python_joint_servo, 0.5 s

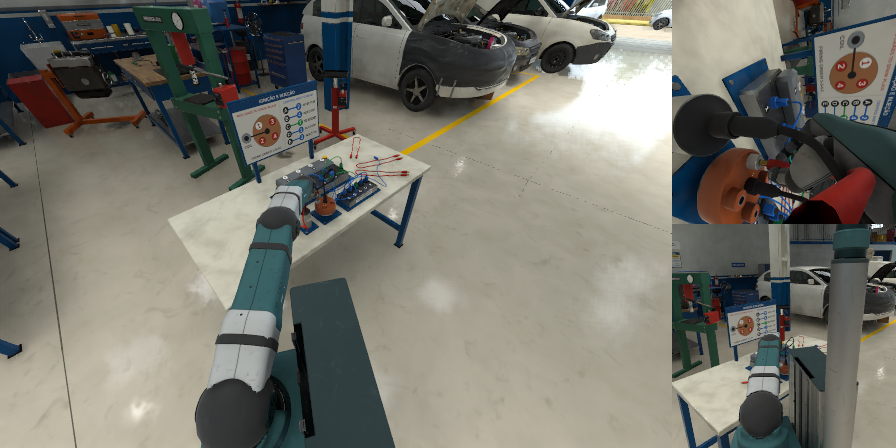R joints 106 73 43 12 -52, -185 -798 928, -57 -26 -78, 40 -92 2, 3, tips 16 33 124, 16 58 126, 7 45 62. Torso joints 673. Base. Head -103 45. Camera -78 94 1628, -16 -69 -71, -98 22 0
arm.servo_j([1.848, 1.273, 0.752, 0.206, -0.915])
arm.gripper.move(0.003)
arm.move_thumb(0.016, 0.033, 0.124)
arm.move_index(0.016, 0.058, 0.126)
arm.move_middle(0.007, 0.045, 0.062)
torso.move(0.673)
base.move(0.000, 0.000, 0.000)
head.move(-1.793, 0.788)

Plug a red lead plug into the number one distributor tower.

arm.servo_j([1.849, 1.296, 0.736, 0.200, -0.915])
arm.gripper.move(0.000)
arm.move_thumb(0.017, 0.050, 0.119)
arm.move_index(0.019, 0.041, 0.120)
